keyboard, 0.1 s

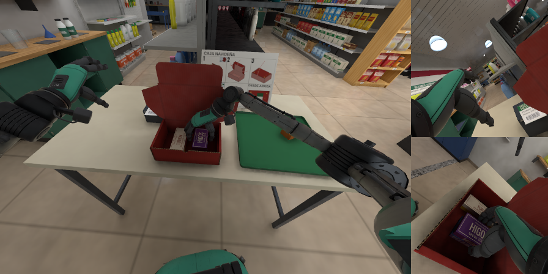R -9 409 394, -1 100 0, -100 -1 4, 70, tips 15 4 124, 21 89 125, 4 89 125, -12 89 122, -27 90 109. L -318 206 420, 6 58 81, -4 81 -58, 96, tips 15 12 123, 21 -106 124, 4 -106 125, -12 -107 122, -28 -104 102. Base. Camera 1267, 2 71 70, 100 -3 0

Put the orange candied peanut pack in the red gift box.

R> r16
